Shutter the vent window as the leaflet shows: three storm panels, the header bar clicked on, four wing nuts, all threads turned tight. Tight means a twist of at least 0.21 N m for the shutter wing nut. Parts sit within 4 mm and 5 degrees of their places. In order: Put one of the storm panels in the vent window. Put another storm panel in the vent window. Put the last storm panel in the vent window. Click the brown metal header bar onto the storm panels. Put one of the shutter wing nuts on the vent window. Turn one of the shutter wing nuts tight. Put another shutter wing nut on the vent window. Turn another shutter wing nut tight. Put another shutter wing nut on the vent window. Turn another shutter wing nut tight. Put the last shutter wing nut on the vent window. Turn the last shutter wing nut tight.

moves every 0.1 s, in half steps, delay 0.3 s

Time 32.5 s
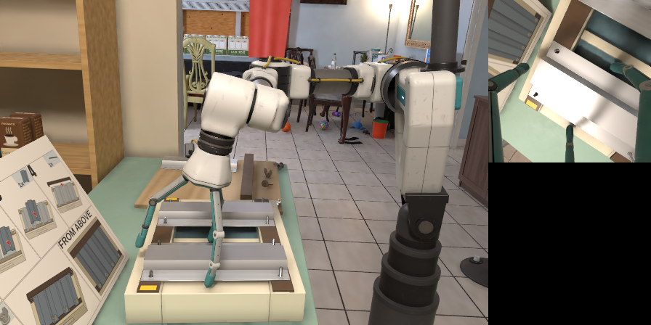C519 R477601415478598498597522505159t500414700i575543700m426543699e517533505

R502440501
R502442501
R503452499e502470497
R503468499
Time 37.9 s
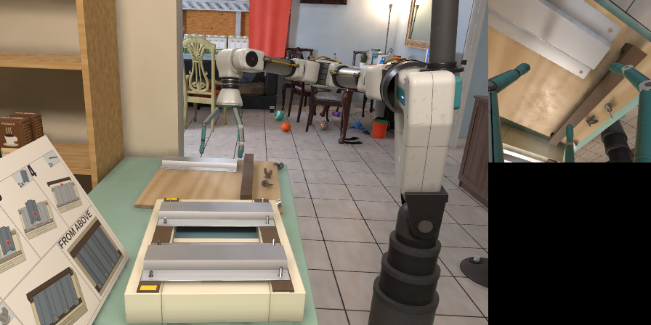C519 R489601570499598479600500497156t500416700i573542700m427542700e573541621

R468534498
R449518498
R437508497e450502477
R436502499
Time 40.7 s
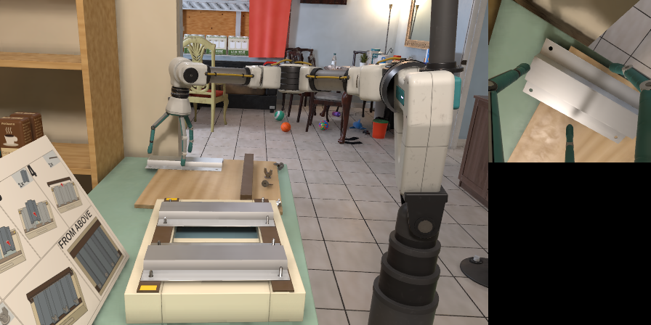C519 R443611589488599500599512497156t500416700i573542699m427542700e543543601

R491508496499500483500t500508500i492496500m507496500
R491506496t500512500i489494500m510494500
R492504497t500513500i490494500m500501500
R496502499t500504501i499499500m502499500
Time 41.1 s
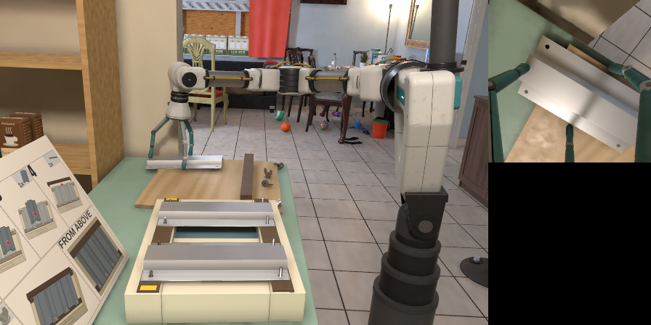C519 R442614589494600500600506498151t500416699i570540699m429541699e539544598

R497502498t500505502i493497502m508496502
R495502497t500508502i489494502m515492502
R494502498
R494502498
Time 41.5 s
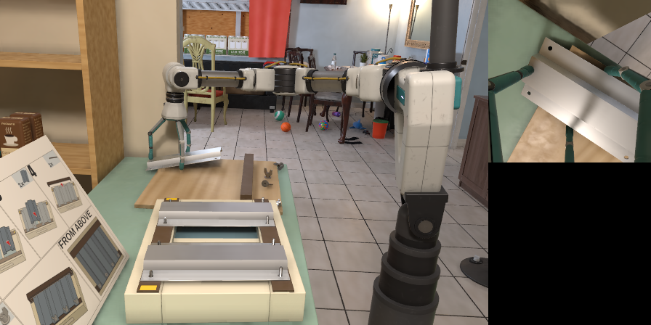C519 R441615589496600500600504498141t500423699i565537699m431539699e537543595

hold
hold
hold
hold
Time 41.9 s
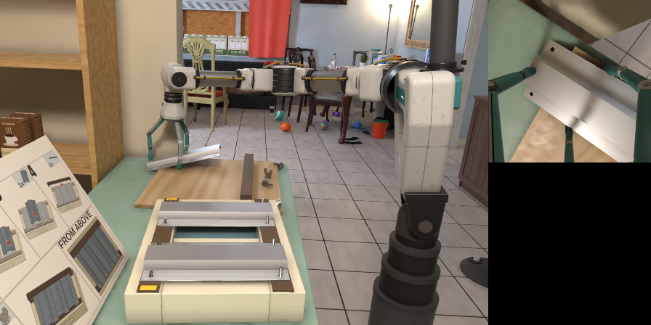C519 R440615589496600500600504498135t500427700i564535700m434537700e536543593

hold
R502494497t500505501i489495501m512494502
R504488498501500503500
R506474499501500513500
R508460498500500526500e552494560
R513446494501500539500i488497501
R518438483500500548500
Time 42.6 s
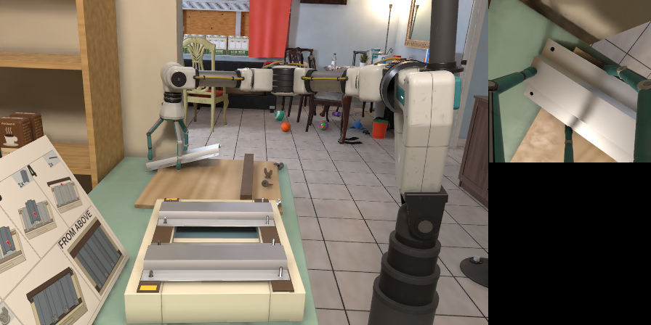C519 R439614589494600500600506498131t500431701i564533700m434534700e537543595

R525438454500498543500
R530442424498498532500
R535446391
R536450371500498507500
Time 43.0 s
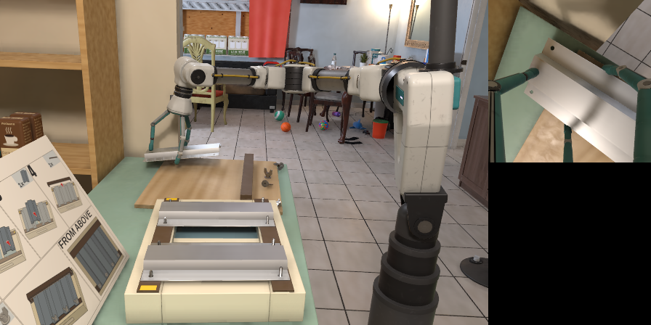C519 R440606588473596501596527498130t500432701i564533700m434534700e550543607

R538452358e479488484
R540452351501496498500e468484476
R540454351e462482470
R541456353499496497500e456482464
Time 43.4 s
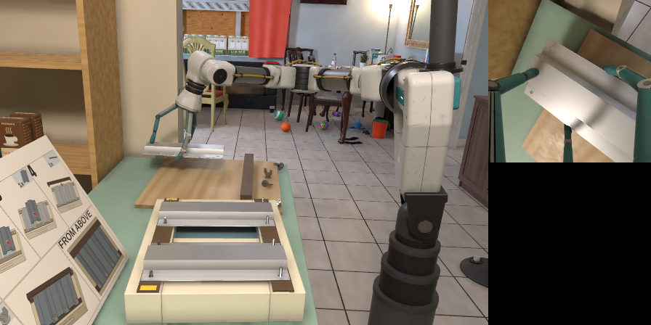C519 R444599570465594500594535499130t500432701i564533700m434534700e552543609

R540456351
R542456351498498496500
R542460351
R541468350501498496500
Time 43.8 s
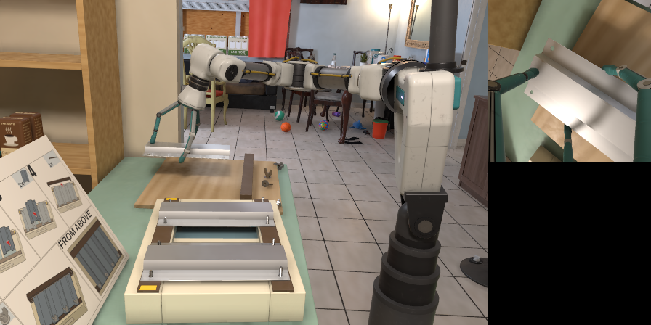C519 R450592548465594500594535501130t500432701i564533700m434534700e546540604

R542476348499496497500
R543486346501496496500
R543492346e440490423
R542496344
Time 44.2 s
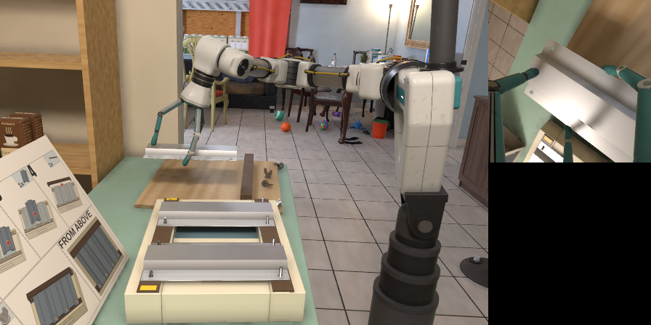C519 R456588526467594499594533501130t500432701i564533700m434534700e537537595

R542496344499496497500
R542496344
R544496345499496497500
R544498345
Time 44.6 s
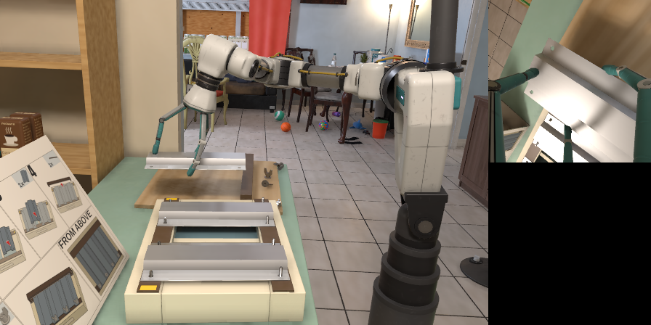C519 R462587502468595499595532503130t500432701i564533700m434534700e527536582

R544496345499498497500
R542498344499498497500
R541500345
R542504348499496497500
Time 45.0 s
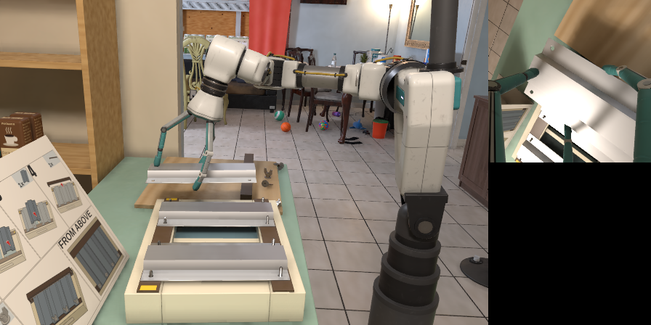C519 R468587479469595498595531504130t500432701i564533700m434534700e519535565

R540518354
R539532363
R532538389498498499500
R525534418
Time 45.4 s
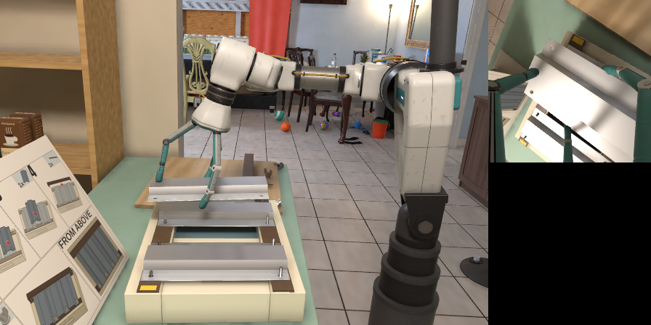C519 R474588456471596498595530505130t500432701i564533700m434534700e514534546

R516522450
hold
hold
hold
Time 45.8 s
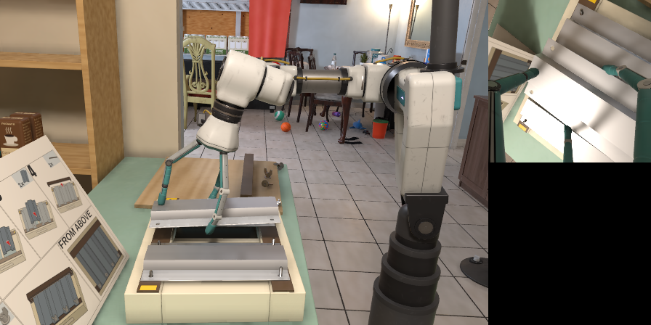C519 R478594441471596498595529506130t500432701i564533700m434534700e513537533

hold
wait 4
R503498499
hold
hold
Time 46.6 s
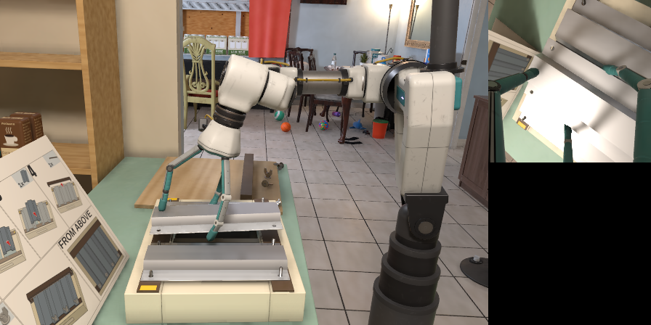C519 R478595440471596497595529506130t500432701i564533700m434534700e513538532

R506494499500500507500
R509492497499502516500
R510494495497502522500
R510498495497502519500
R507506497498500513500
R504514498500500507500
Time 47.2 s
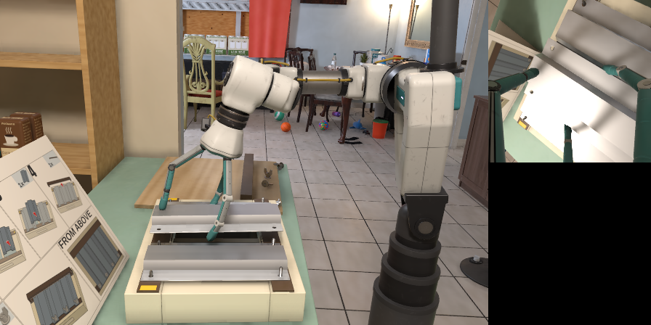C519 R479594440465594497594535505130t500432701i564533700m434534700e513537533

R503516499
R504516498
hold
R501504498
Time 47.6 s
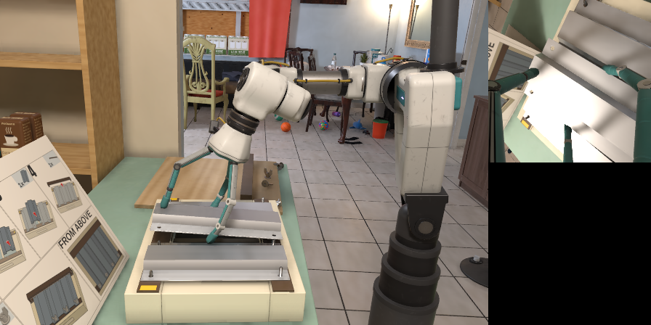C519 R479596440459591496591541505130t500432701i564533700m434534700e513538533

hold
hold
hold
hold
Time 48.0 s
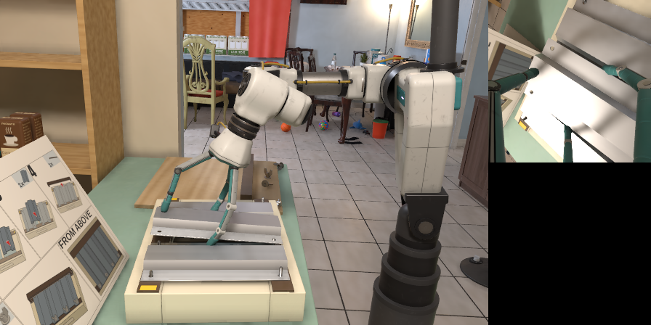C519 R479597440459591496591541505129t500432701i564532700m434534700e513539533

hold
Rt500496500i493501501m508500501
R501498498t500490499i502505501m500505500
Rt500486499i507508500m495507499
Ri508508499m494507499
Ri509509498m494506499
